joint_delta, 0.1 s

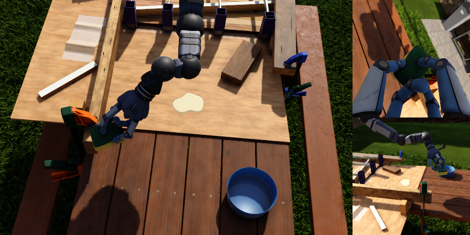R joints -2 52 60 75 -53 71, 617 -190 288, 46 -56 -68, -84 -53 -13, 42, tips 0 -28 148, 31 0 147, 0 29 149, 21 0 94. Torso joints 430. Base. Camera 1250 32 1381, -54 -3 -84, -9 100 2

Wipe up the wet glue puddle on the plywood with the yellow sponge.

R499500501502500498485t500505499i500500500m500492497r500500500 B499501500
